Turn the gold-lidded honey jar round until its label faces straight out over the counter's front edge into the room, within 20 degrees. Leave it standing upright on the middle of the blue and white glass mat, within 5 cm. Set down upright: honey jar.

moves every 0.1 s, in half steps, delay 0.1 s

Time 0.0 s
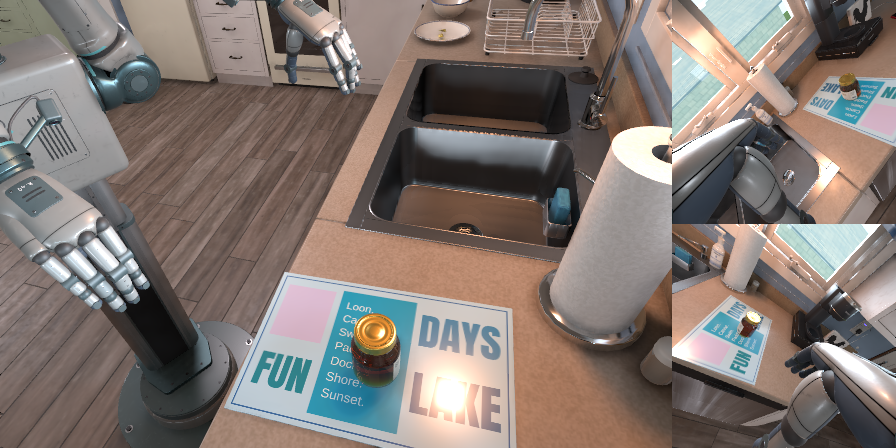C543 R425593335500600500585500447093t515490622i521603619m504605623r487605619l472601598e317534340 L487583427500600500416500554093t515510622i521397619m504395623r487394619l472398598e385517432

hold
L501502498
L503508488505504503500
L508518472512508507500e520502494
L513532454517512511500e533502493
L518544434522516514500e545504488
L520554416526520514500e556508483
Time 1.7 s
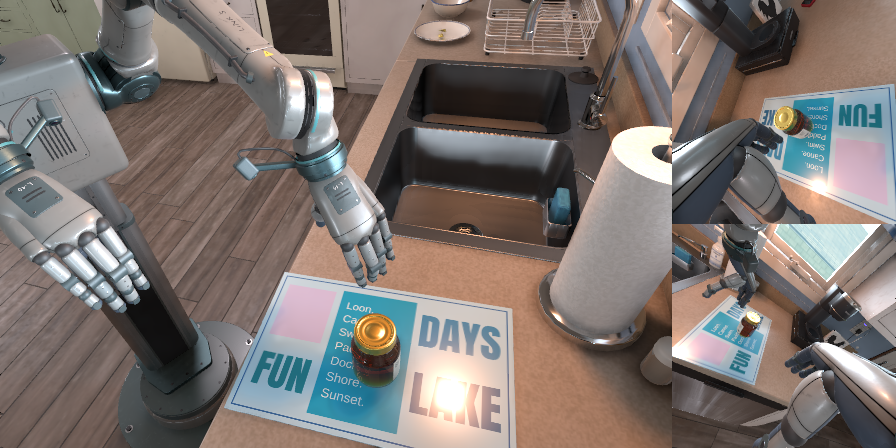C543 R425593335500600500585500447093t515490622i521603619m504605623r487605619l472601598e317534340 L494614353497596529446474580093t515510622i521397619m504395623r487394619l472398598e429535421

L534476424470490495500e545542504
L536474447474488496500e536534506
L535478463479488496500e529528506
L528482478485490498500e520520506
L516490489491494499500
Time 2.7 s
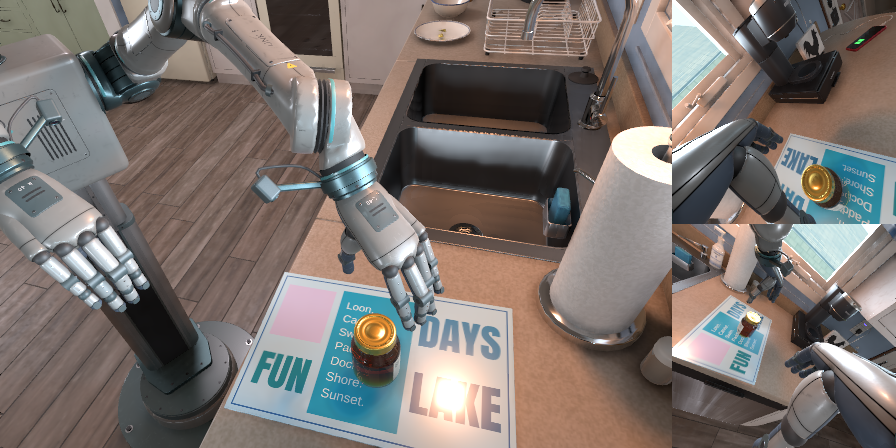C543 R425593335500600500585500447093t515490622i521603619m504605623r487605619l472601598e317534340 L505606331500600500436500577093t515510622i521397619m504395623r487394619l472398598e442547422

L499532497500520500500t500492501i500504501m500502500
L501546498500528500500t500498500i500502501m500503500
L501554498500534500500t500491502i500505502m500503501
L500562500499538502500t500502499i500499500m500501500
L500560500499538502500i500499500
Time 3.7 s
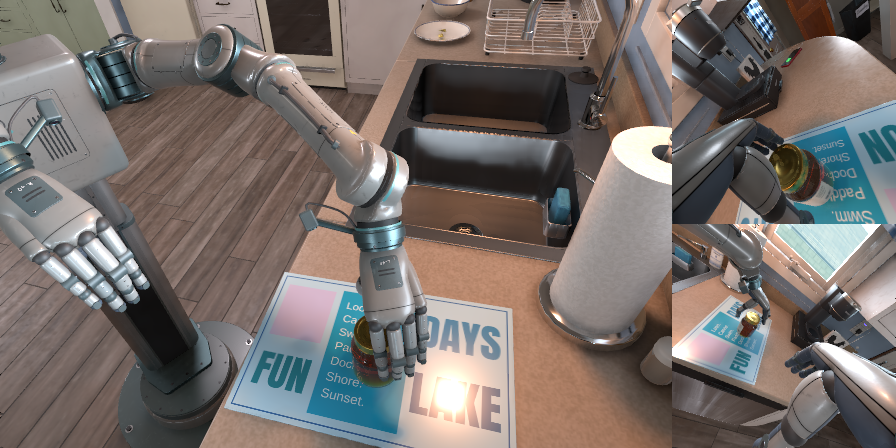C543 R425593335500600500585500447093t515490622i521603619m504605623r487605619l472601598e317534340 L505632331500600500487500599093t515507622i521399620m504398623r488397619l472400599e452570423

L498522499500514500500
L498512499500508500500
L500504500
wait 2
Lt500488500i500511503m500512500r500512500l500506503
hold
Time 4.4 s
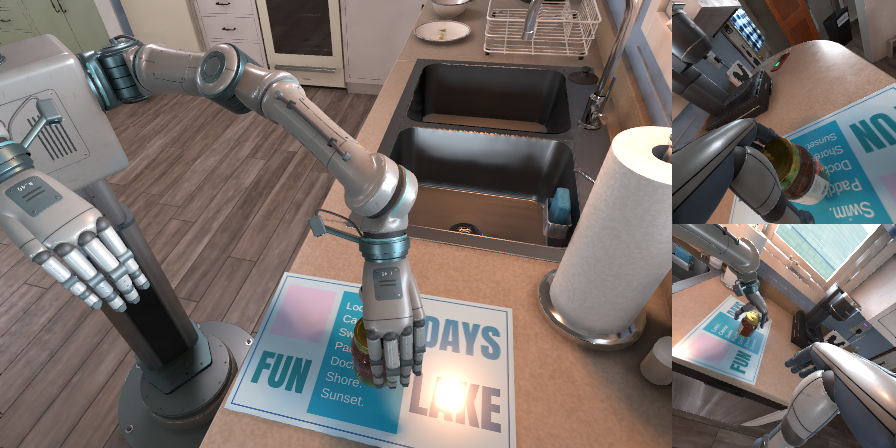C543 R425593335500600500585500447093t515490622i521603619m504605623r487605619l472601598e317534340 L505636331500600500496500600093t515507622i521399620m504398623r488398619l472401599e452576420

Lt500488500i500511503m500512500r500511500
Lt500489500i500501500m500511500r500511500l500505502
Lt500490500i500497499m500512500r500511500l500506502
Lt500496500m500512500r500511500l500506502
Lt500497500i499508501m500499499r500501500l500506502
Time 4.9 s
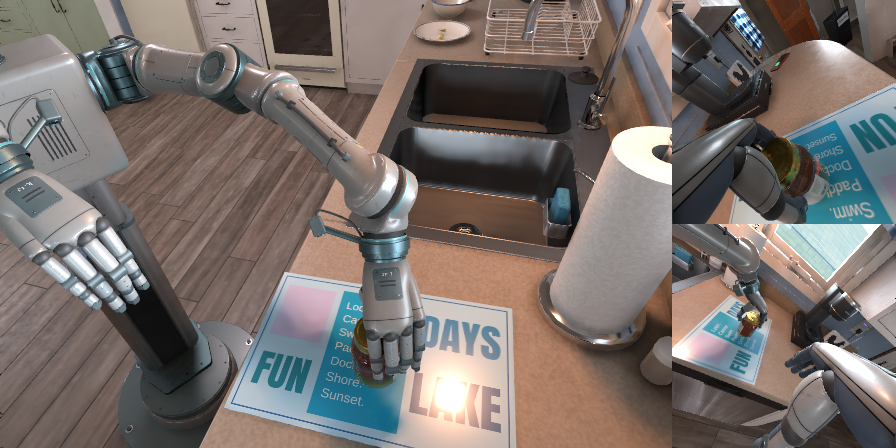C543 R425593335500600500585500447093t515490622i521603619m504605623r487605619l472601598e317534340 L505635331500600500496500600066t515491622i521406622m504416623r488417620l472410604e452576420

Lt501480498i499520502m500503499r500497500
Lt502463492i499527501m500508498
Lt503460490m500512498
Lt504457487i500525499m501515498r500503500l500503501
L500500500t505457486m501515497r500505500l500505501
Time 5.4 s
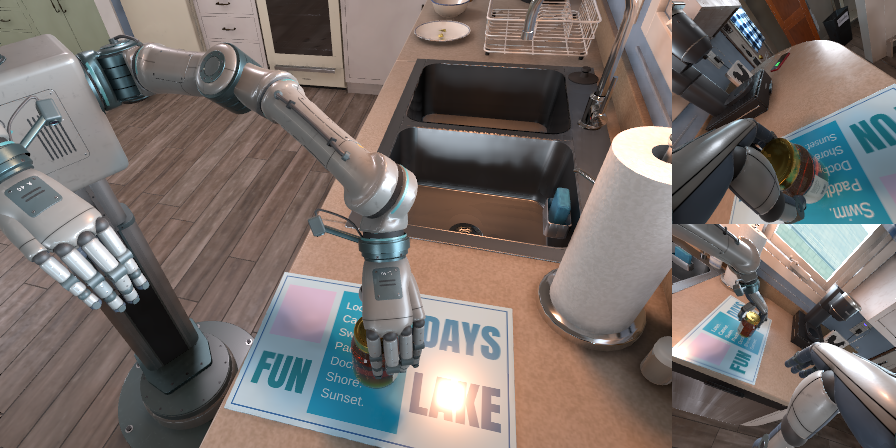C543 R425593335500600500585500447093t515490622i521603619m504605623r487605619l472601598e317534340 L505635331500600500496500600060t514490623i521413623m504416623r488416620l472415605e452576420

L500496500i499526498
L502488501
L502476501498500499500
L500466500
L497470501
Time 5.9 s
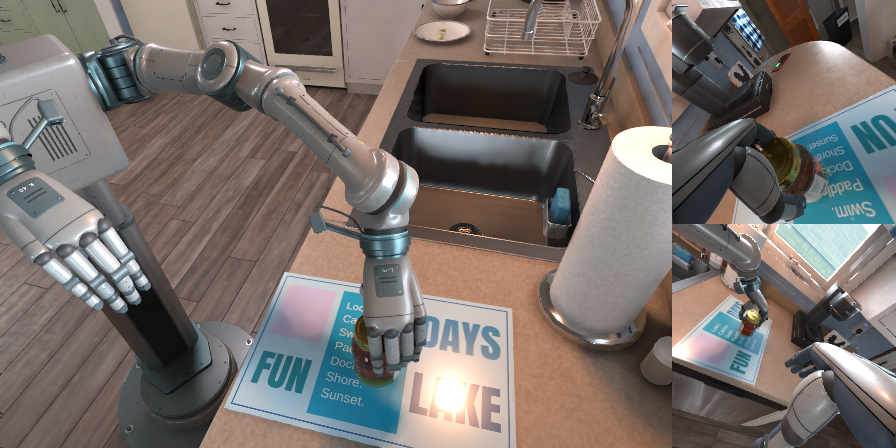C543 R425593335500600500585500447093t515490622i521603619m504605623r487605619l472601598e317534340 L505633331500600500496500600059t515489623i521413623m504416623r488421620l472420606e452575420

L497480501
hold
hold
hold
L498494499500488500500
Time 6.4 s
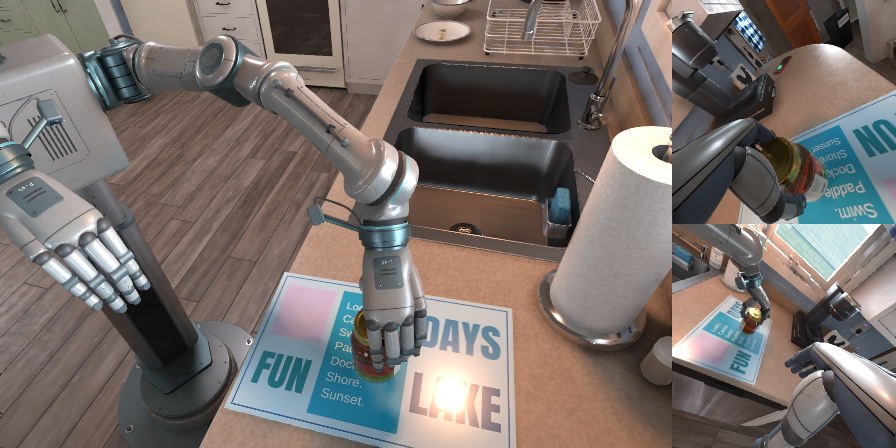C543 R425593335500600500585500447093t515490622i521603619m504605623r487605619l472601598e317534340 L505630331500600500496500600059t515488623i521413623m504416623r488421620l472420606e452573421

L497494501500472500500
L499494502500456500500
L499496502500446500500
L497496501500436500500
L497496501500428500500
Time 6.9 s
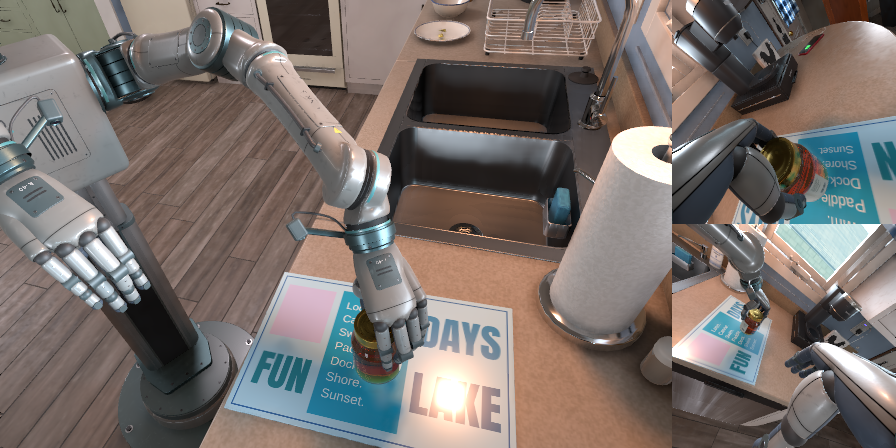C543 R425593335500600500585500447093t515490622i521603619m504605623r487605619l472601598e317534340 L505630331499600500461500592059t515488623i521413623m504416623r488421620l472420606e451563423

L501494503501424498500
L502494501501424498500
L502492501499424497500
L500492500499426497500
L499492497501424498500
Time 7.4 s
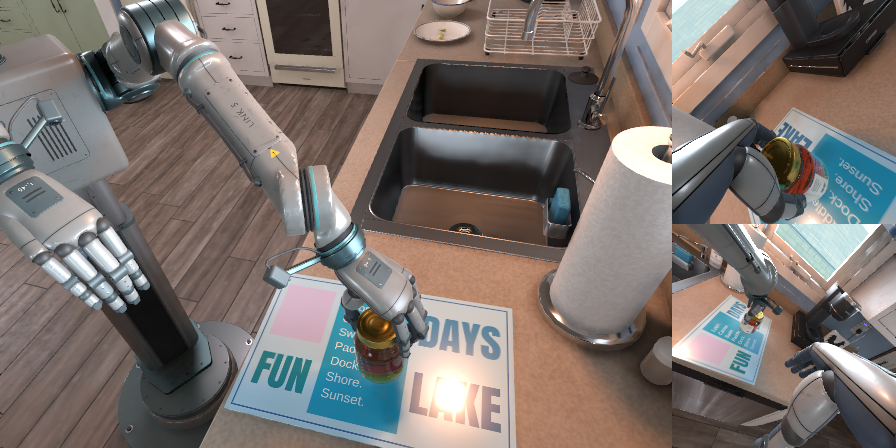C543 R425593335500600500585500447093t515490622i521603619m504605623r487605619l472601598e317534340 L505630331499600499411500545059t515488623i521413623m504416623r488421620l472420606e434553409

L498494496501426498500
L497496498501434498500
L497498501501440498500
L495498508503450499500
L492498521502458501500
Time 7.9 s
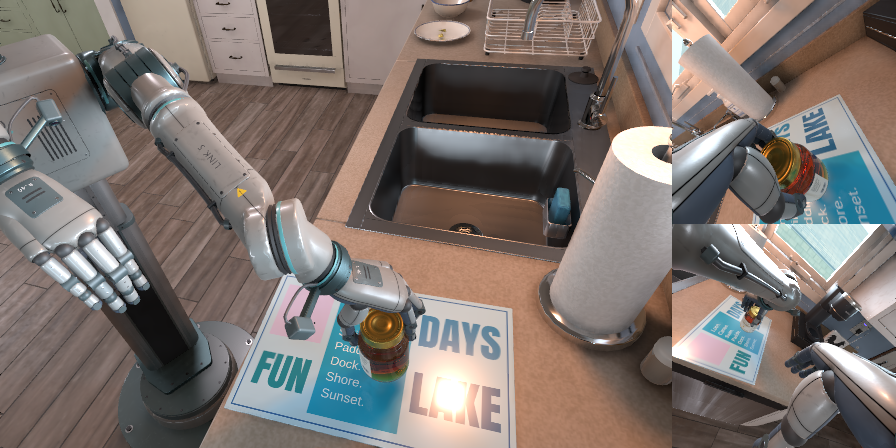C543 R425593335500600500585500447093t515490622i521603619m504605623r487605619l472601598e317534340 L505630331500600499401500484059t515488623i521413623m504416623r488421620l472420606e427567398

L489498533500462500500
L485500538500464500500
L486504534500470500500
L488508526502478501500
L494512513
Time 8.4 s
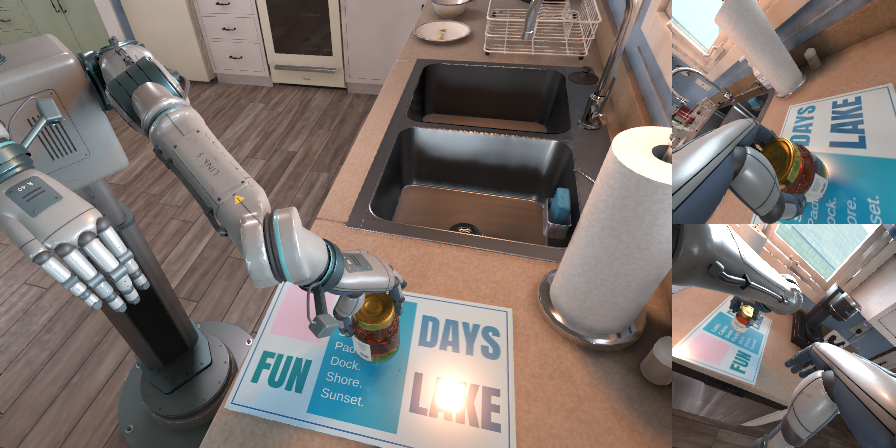C543 R425593335500600500585500447093t515490622i521603619m504605623r487605619l472601598e317534340 L502632340500600500412499452059t515488623i521413623m504416623r488421620l472420606e426570397

L500516504502498504500
L500514500501500506500
L499510502
hold
L499498502
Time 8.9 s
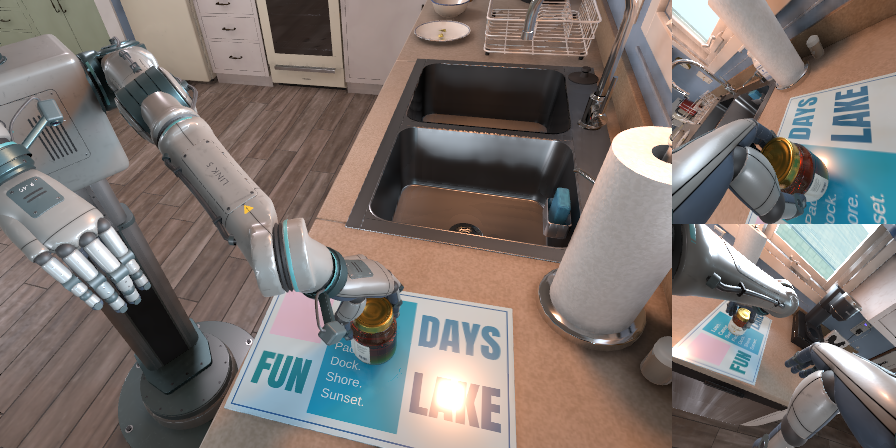C543 R425593335500600500585500447093t515490622i521603619m504605623r487605619l472601598e317534340 L502636340497600501413497451059t515488623i521413623m504416623r488421620l472420606e428573397

hold
hold
L500500500t503467492i499520500m500512499l501501501
Lt501489499i500507501m500504500l500500501
L498498499t500501500i500499500m500499500r500499500l500499500
Lt500503500i500497500m500497500r500496500l500496499
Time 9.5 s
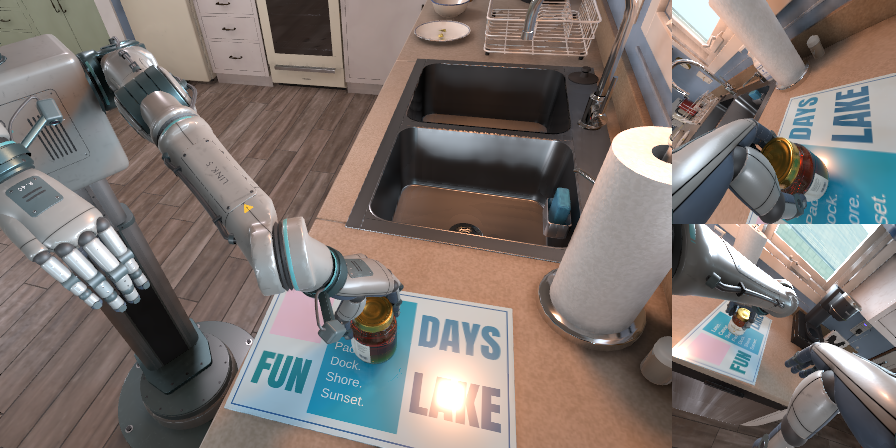C543 R425593335500600500585500447093t515490622i521603619m504605623r487605619l472601598e317534340 L502635340497600501413498451061t515490623i521411623m504415623r488421620l472420607e428573397

L498496499t500504499i500495499m500495499r500494500l500494498
L500494500t501516498i500486496m500484500r500480500l501484494
L500492500t501523498i500483495m500482500r500476500l500482492
L500486500500502500500t500516499i500485495l500487494
L500470500499512502500t500506500i500496499l499493496
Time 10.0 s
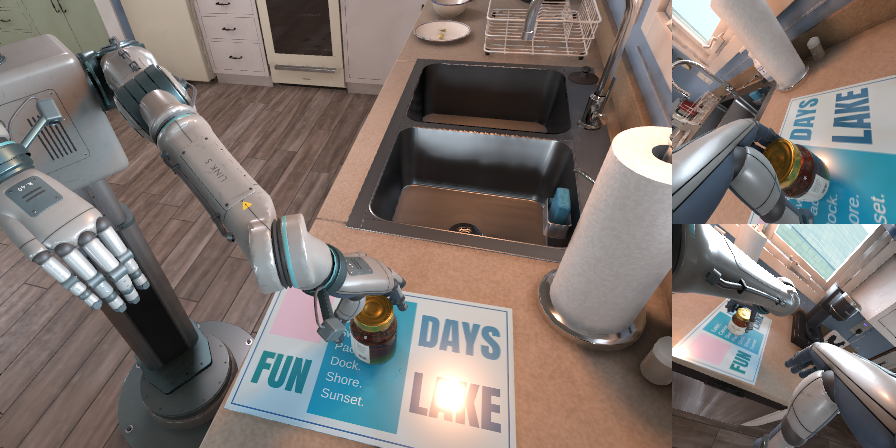C543 R425593335500600500585500447093t515490622i521603619m504605623r487605619l472601598e317534340 L502634340497600501413497451093t515509622i521396619m504399623r487399620l473403601e428573397

L500452500497522501500i500502501
L499434502497526498500t500498501i500504502e480418516
L495420504498528499500
L486418515500528500500t500499500
L475420529500526500500i500501500
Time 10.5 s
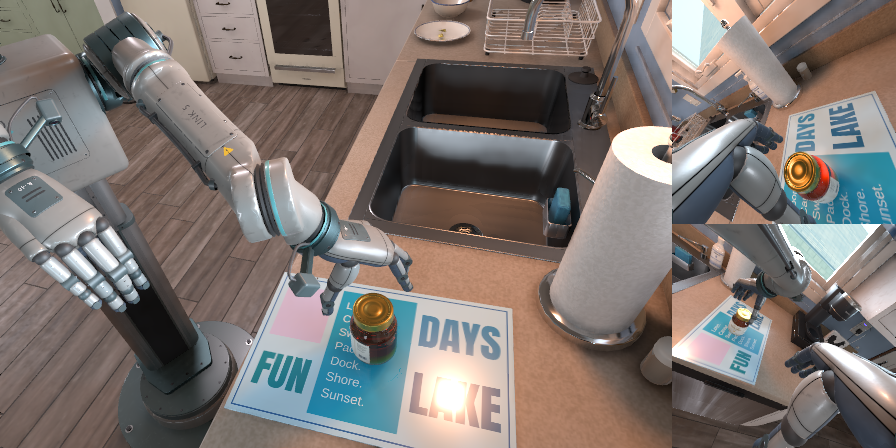C543 R425593335500600500585500447093t515490622i521603619m504605623r487605619l472601598e317534340 L501618341497600499404497471093t515510622i522396619m504395623r487394619l472398598e424556400

L457428546499526502500
L443440561500526500500
L436456568502528501500
L441472564502526501500
L464488539501514503500
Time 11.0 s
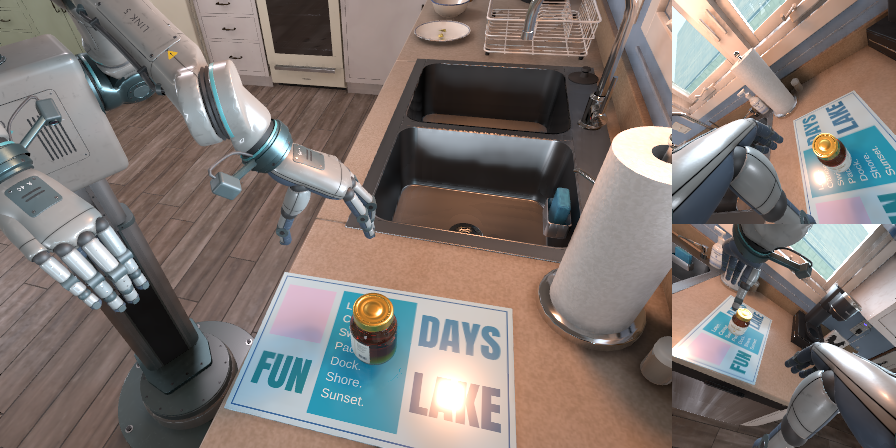C543 R424592336500600500585500447093t515490622i521603619m504605623r487605619l472601598e317534340 L486601357498600500400498499093t515510622i521397619m504395623r487394619l472398598e405526418

L489500514501504503500
L501504498
hold
hold
hold
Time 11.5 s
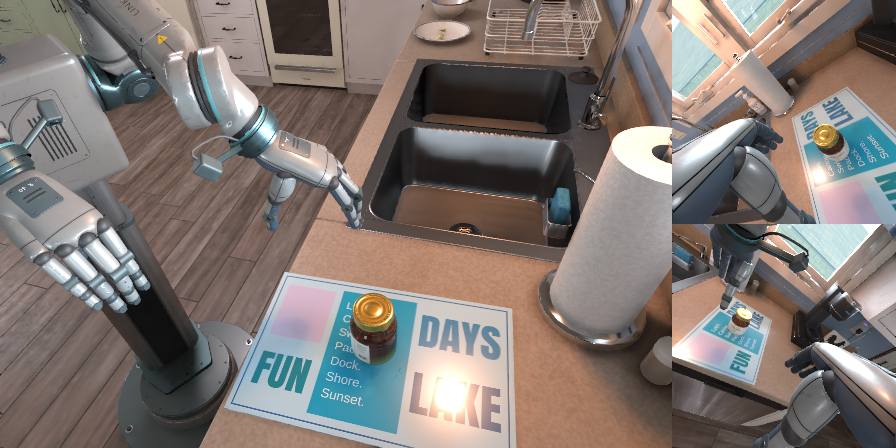C543 R425593335500600500585500447093t515490622i521603619m504605623r487605619l472601598e317534340 L485601358497600500400497501093t515510622i521397619m504395623r487394619l472398598e404524420

L501500503
L501500503
hold
hold
hold
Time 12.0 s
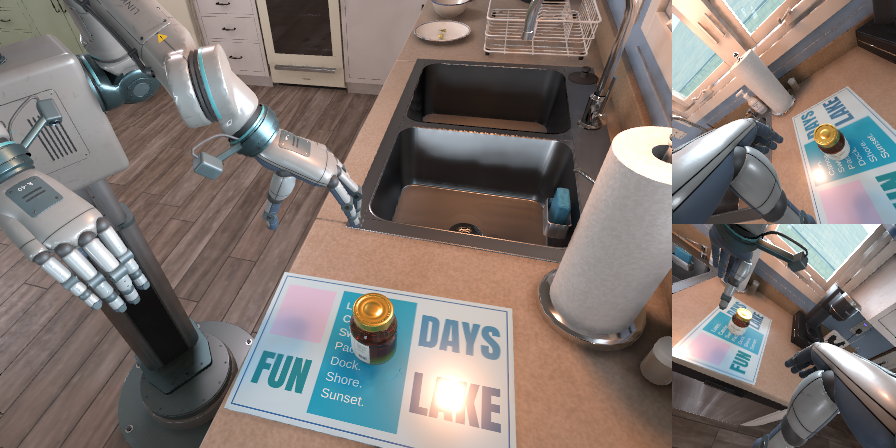C543 R425593335500600500585500447093t515490622i521603619m504605623r487605619l472601598e317534340 L485600358497600500400497501093t515510622i521397619m504395623r487394619l472398598e404524420

hold
hold
hold
hold
hold
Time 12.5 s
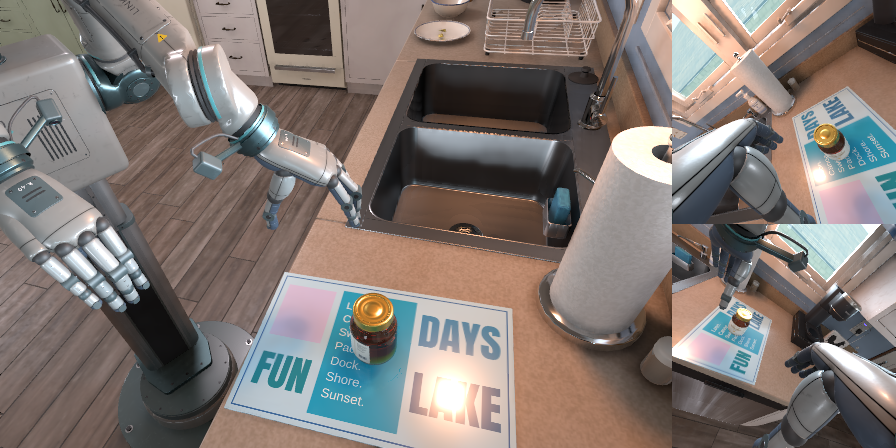C543 R425593335500600500585500447093t515490622i521603619m504605623r487605619l472601598e317534340 L485600359497600500400497501093t515510622i521397619m504395623r487394619l472398598e404524420

hold
hold
hold
hold
hold
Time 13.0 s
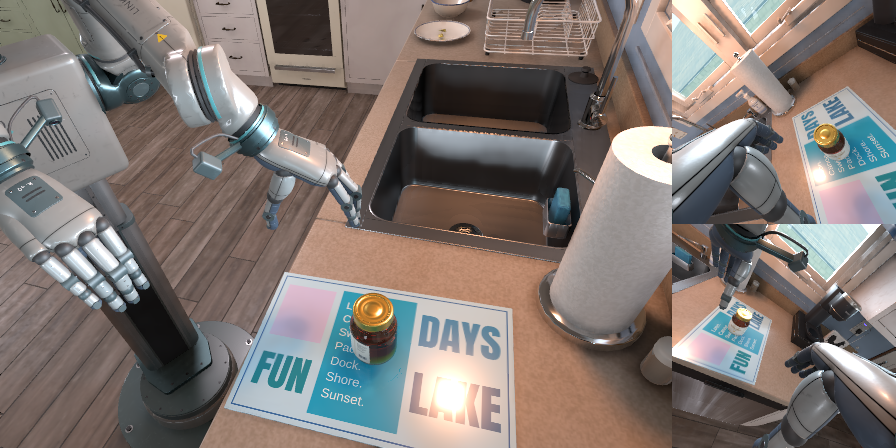C543 R425593335500600500585500447093t515490622i521603619m504605623r487605619l472601598e317534340 L484600359497600500400497501093t515510622i521397619m504395623r487394619l472398598e404524420

done
